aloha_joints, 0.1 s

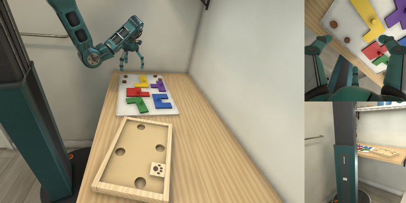R joints -12 10 116 43 -112 121, 398 140 990, 0 0 -100, 5 -100 0, 128, tips 0 -72 153, 62 36 153, -62 36 153. Torso joints 788. Base. Camera 142 -694 1319, 38 74 -56, 91 -41 9
[-0.213, 0.183, 2.025, 0.754, -1.951, 2.115, 0.86, 0.000, -0.072, 0.153, 0.062, 0.036, 0.153, -0.062, 0.036, 0.153, 0.788, 0.000, 0.000, 0.000]

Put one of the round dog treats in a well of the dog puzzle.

[-0.253, 0.159, 2.049, 0.752, -1.948, 2.119, 0.76, 0.000, -0.067, 0.153, 0.053, 0.031, 0.153, -0.053, 0.031, 0.153, 0.788, 0.000, 0.000, 0.000]
